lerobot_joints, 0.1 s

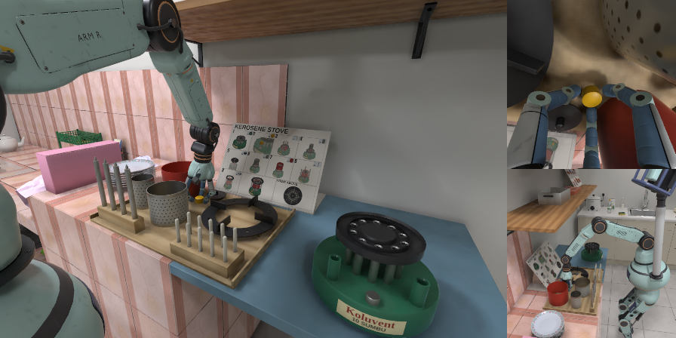R joints -14 57 79 14 35 -86, 558 187 28, 2 18 -98, 4 98 18, 38, tips 0 -27 147, 24 14 147, -23 13 147. Torso joints 288. Base. Camera -50 -365 406, 83 45 -32, 48 -88 1
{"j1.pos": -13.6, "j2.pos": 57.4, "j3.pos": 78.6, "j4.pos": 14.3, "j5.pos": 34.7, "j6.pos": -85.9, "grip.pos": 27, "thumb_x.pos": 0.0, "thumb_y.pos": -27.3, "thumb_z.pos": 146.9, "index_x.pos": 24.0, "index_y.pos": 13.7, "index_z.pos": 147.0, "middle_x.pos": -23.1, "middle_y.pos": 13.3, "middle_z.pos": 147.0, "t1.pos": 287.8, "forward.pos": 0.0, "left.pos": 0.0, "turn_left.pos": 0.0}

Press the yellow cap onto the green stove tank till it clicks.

{"j1.pos": -13.6, "j2.pos": 57.4, "j3.pos": 78.6, "j4.pos": 14.4, "j5.pos": 34.7, "j6.pos": -85.9, "grip.pos": 20, "thumb_x.pos": 0.0, "thumb_y.pos": -21.9, "thumb_z.pos": 146.8, "index_x.pos": 19.1, "index_y.pos": 10.7, "index_z.pos": 147.0, "middle_x.pos": -18.1, "middle_y.pos": 10.3, "middle_z.pos": 146.9, "t1.pos": 287.8, "forward.pos": -0.1, "left.pos": 0.2, "turn_left.pos": 0.0}
